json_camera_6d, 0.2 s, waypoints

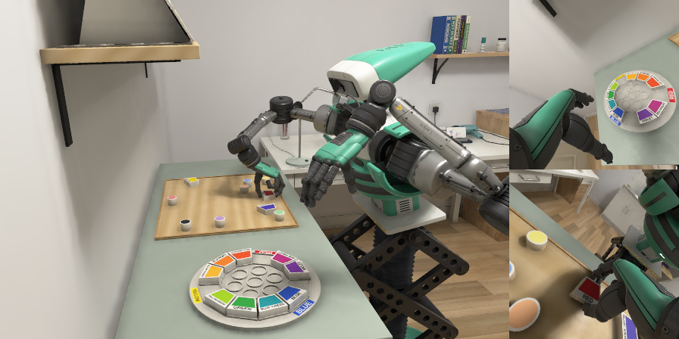R 50 87 1458, 2 95 32, 98 -8 19, 41, tips 15 18 124, 23 74 125, 6 74 125, -10 40 65, -22 39 58. L 156 49 838, 2 95 32, 91 -15 39, 96, tips 15 12 123, 21 -106 124, 4 -106 125, -13 -107 122, -28 -104 102. Base. Camera 570, -2 -95 -32
{"right": {"position": [0.050, 0.087, 1.458], "rotation": [-0.210, -0.306, 0.929, 0.978, -0.083, 0.193], "gripper": 0.041, "thumb": [0.015, 0.018, 0.124], "index": [0.023, 0.074, 0.125], "middle": [0.006, 0.074, 0.125], "ring": [-0.010, 0.040, 0.065], "little": [-0.022, 0.039, 0.058]}, "left": {"position": [0.156, 0.049, 0.838], "rotation": [-0.420, -0.278, 0.864, 0.907, -0.151, 0.392], "gripper": 0.096, "thumb": [0.015, 0.012, 0.123], "index": [0.021, -0.106, 0.124], "middle": [0.004, -0.106, 0.125], "ring": [-0.013, -0.107, 0.122], "little": [-0.028, -0.104, 0.102]}, "base": [0.000, 0.000, 0.000]}

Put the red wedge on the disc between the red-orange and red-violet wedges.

{"right": {"position": [0.050, 0.073, 1.453], "rotation": [-0.218, -0.305, 0.927, 0.976, -0.087, 0.201], "gripper": 0.026, "thumb": [0.018, 0.047, 0.117], "index": [0.022, 0.059, 0.122], "middle": [0.006, 0.059, 0.121], "ring": [-0.010, 0.040, 0.060], "little": [-0.020, 0.040, 0.055]}, "left": {"position": [0.157, 0.049, 0.838], "rotation": [-0.406, -0.281, 0.870, 0.914, -0.148, 0.379], "gripper": 0.096, "thumb": [0.015, 0.012, 0.123], "index": [0.021, -0.106, 0.124], "middle": [0.004, -0.106, 0.125], "ring": [-0.013, -0.107, 0.122], "little": [-0.028, -0.104, 0.102]}, "base": [0.000, -0.001, 0.000]}
